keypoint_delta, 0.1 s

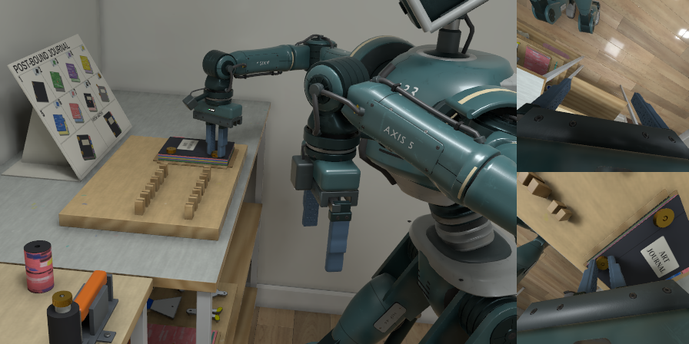R -75 520 1431, -1 100 0, -84 -1 54, 20. L 104 385 739, 0 100 2, 17 2 -98, 110. Base. Camera 586, 2 37 93, 100 -5 0

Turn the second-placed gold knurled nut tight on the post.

R499500500475500504525500496
